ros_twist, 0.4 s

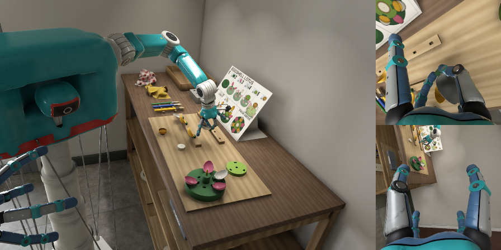R 490 -176 429, -6 97 -24, 92 15 37, 126, tips 0 -73 123, 72 0 123, 0 72 123, -72 0 123. L 199 647 115, 4 28 -96, 99 -17 0, 9, tips 0 9 122, 84 0 118, 0 -13 122, -80 0 120. Base. Camera 863 -262 769, -58 64 -51, 71 70 8

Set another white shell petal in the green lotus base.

right_twist: {linear: {x: 0.000, y: 0.000, z: 0.000}, angular: {x: 0.00, y: 0.00, z: 0.00}}
right_gripper: {position: 0.126}
right_thumb: {thumb_x: 0.000, thumb_y: 0.000, thumb_z: 0.000}
right_index: {index_x: 0.000, index_y: 0.000, index_z: 0.000}
right_middle: {middle_x: 0.000, middle_y: 0.000, middle_z: 0.000}
right_ring: {ring_x: 0.000, ring_y: 0.000, ring_z: 0.000}
left_twist: {linear: {x: 0.183, y: -0.235, z: 0.061}, angular: {x: -0.05, y: 0.00, z: 0.80}}
left_gripper: {position: 0.000}
left_thumb: {thumb_x: 0.000, thumb_y: 0.000, thumb_z: 0.000}
left_index: {index_x: 0.000, index_y: 0.000, index_z: 0.000}
left_middle: {middle_x: 0.000, middle_y: 0.000, middle_z: 0.000}
left_ring: {ring_x: 0.011, ring_y: 0.000, ring_z: 0.004}
cmd_vel: {linear: {x: 0.000, y: 0.000}, angular: {z: 0.000}}
